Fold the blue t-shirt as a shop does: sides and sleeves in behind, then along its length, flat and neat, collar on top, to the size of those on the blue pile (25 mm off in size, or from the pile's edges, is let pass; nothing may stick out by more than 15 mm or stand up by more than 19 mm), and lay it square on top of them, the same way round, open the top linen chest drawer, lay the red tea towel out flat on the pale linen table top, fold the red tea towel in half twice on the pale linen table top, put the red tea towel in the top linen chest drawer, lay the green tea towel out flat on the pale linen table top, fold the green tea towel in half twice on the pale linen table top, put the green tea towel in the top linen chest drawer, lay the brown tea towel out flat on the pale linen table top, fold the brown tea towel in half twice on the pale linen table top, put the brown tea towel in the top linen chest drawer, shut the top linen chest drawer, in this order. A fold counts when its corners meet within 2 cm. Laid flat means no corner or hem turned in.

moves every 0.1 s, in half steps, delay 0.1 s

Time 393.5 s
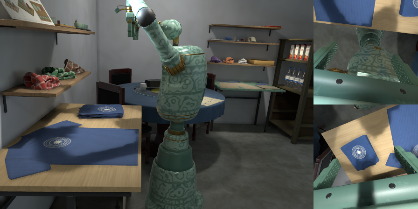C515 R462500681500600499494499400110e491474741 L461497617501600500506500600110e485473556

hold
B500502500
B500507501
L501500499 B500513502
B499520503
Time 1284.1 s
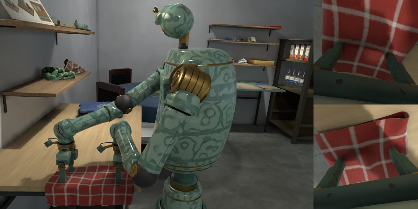C515 R409649481500600501498499600090e463576525 L466648482500600500498500600090e494602417

R501504523 L502504521
R501504528 L501504528
R499502533 L501504531
R499502533 L501504531
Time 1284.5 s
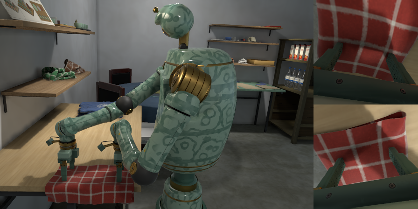C515 R408649486500600500498500600090e464579530 L466648487500600500498500600090e493602421

R498504531 L501504528
R499504530 L501504528
R501502525 L501504525
R501502523 L501504520
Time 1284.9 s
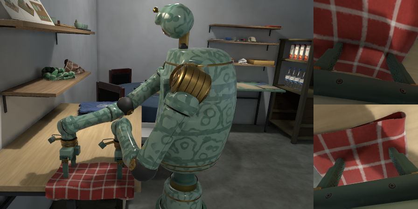C515 R408649491500600500498500600089e464581535 L466648493500600500498500600089e492602427

L502504513
hold
hold
hold
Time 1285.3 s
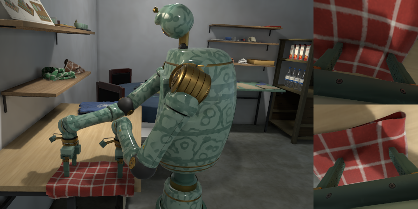C515 R408649493500600500498500600090e464581537 L466648494500600500498500600090e492602428

hold
hold
hold
R500502517 L500504514
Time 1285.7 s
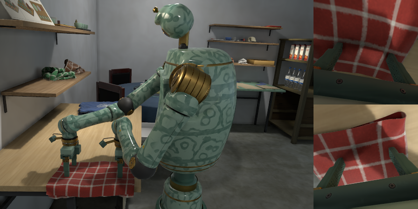C515 R408649493500600500498500600090e464581536 L466648494500600500498500600090e492602428

R501502531 L501504528
R501502537 L501504534
R500502535500500500500 L501504534
R499502533 L501504531
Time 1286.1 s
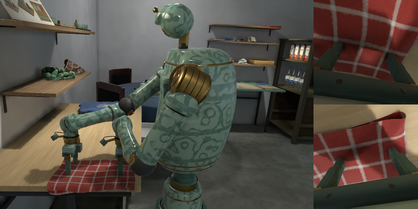C515 R408649499500600500498500600090e465583542 L466648500500600500498500600089e491601434

R499502533 L501504528
R499502530 L502504530
R499502530 L501504528
R501502528 L501504525
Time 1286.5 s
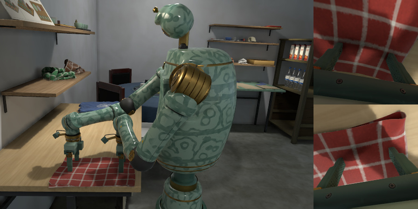C515 R408649505500600500498500600089e466584547 L466648506500600500498500600090e491600439

R502502527 L501504523
R502502524 L502504524
R505502524 L506504522
R509502522 L510504521
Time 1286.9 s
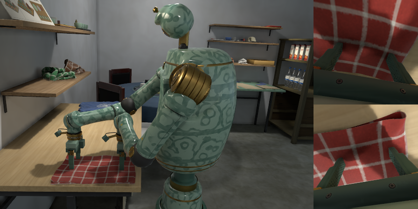C515 R408649509500600501498499600090e467585551 L466648511500600500498500600090e491599444

R513502521 L513504521e499496513
R516502521 L517504519e495496511
R519502521 L519504518e495496509
R522502521 L523504516e495494509
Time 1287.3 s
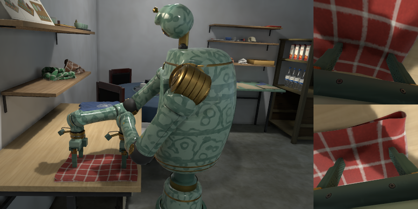C515 R411649513499600501498499600090e470588556 L469648515499600500498500600089e490598446

R520502516 L522504515e494494506
R514502511 L516504509e497498503
hold
hold
